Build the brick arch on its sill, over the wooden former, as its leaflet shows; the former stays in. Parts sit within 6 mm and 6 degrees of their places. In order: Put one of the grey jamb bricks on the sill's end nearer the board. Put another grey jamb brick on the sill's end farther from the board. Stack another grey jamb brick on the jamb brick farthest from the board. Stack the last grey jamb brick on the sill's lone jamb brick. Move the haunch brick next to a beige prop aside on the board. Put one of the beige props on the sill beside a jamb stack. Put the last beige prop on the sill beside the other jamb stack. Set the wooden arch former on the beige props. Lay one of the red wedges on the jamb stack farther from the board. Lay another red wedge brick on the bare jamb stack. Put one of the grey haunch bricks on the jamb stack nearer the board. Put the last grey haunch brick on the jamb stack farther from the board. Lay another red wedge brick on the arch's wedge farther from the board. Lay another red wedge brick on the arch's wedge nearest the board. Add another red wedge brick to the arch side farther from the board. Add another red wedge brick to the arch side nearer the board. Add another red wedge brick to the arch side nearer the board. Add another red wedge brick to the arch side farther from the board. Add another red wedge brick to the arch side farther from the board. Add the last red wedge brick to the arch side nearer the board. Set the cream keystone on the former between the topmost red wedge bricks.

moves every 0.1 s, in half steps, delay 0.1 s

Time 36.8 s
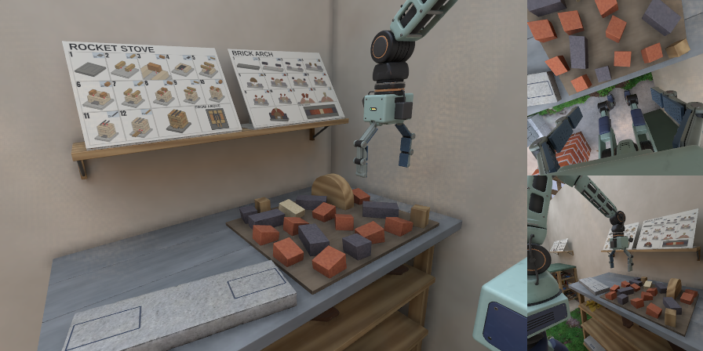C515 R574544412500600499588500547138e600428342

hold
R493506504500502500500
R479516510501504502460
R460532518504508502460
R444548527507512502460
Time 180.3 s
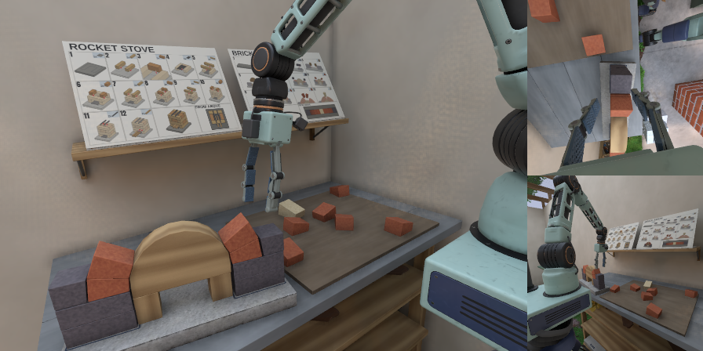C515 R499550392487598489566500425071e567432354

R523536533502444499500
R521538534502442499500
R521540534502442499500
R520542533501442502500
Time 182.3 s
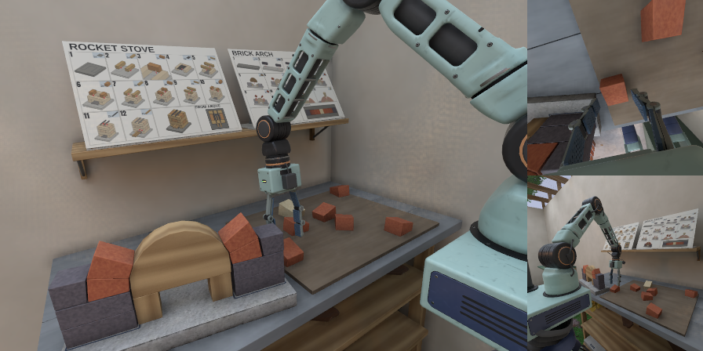C515 R514585415508599486584500554071e551451382

R502530496502500499500
R500538497
R499534498
R500524500
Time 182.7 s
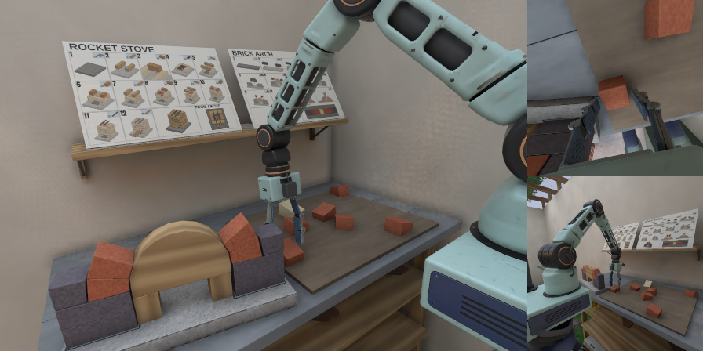C515 R514592415509599487584500554071e548455384

R500516500
hold
hold
R501500502500500500475
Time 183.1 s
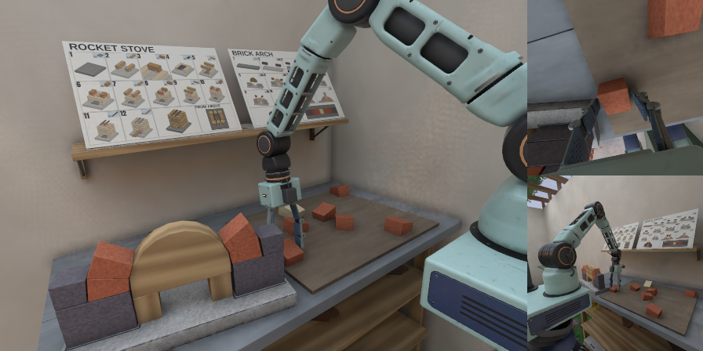C515 R514594415509599487584500554071e548456385

hold
R500500500
hold
hold
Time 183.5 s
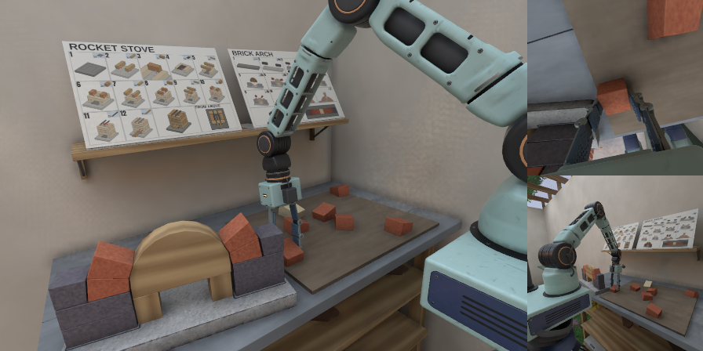C515 R514594415509599487584500554055e548456385

hold
hold
hold
R500480500
R500458500
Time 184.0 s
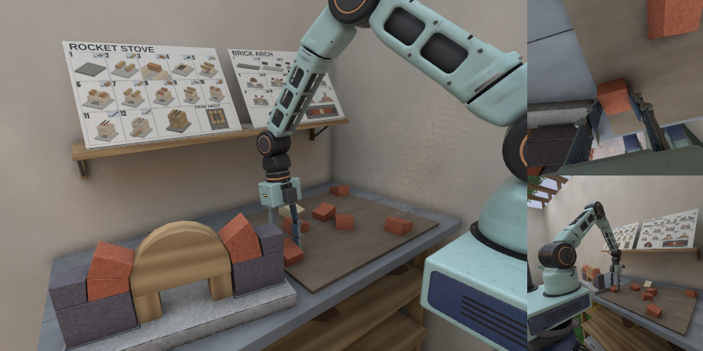C515 R514594415509599487584500554055e548456385

R496434501501498502500
R487418500501492502500
R475404498504482502500
R462394493508472504500
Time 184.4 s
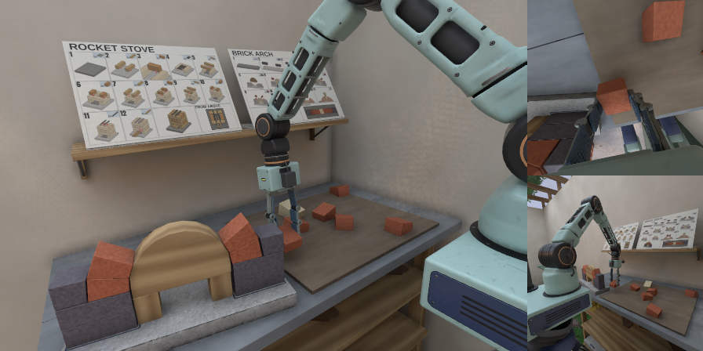C515 R513581415508599488582500557055e552449380

R450390484511464507500
R444396474511462509500
R438404464510458512500
R433410455509456514500
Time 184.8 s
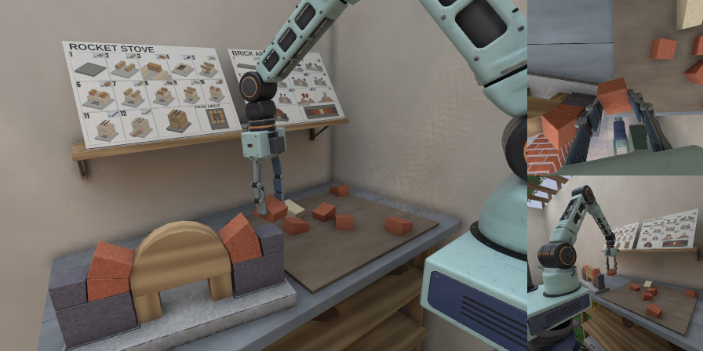C515 R501556411504600498563499578055e561438367

R427422441510454515500
R422434435509454516500
R418448431506454519500
R415460428504454520500
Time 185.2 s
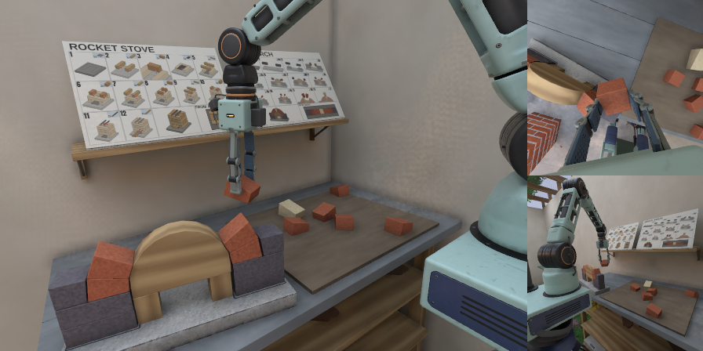C515 R486541400494600504536498593055e564435361

R413470422504456520500
R410482419503458519500
R410494419500458518500
R410502419498458520500
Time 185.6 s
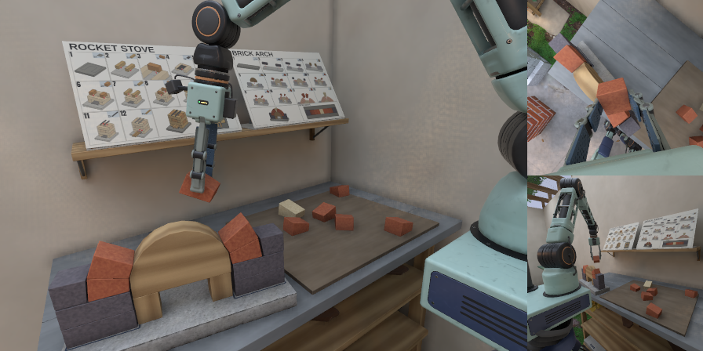C515 R464534381477597502499498600055e560436359

R413512419496462519500
R417522421494466518500
R432528435496474514500
R450528453495482510500
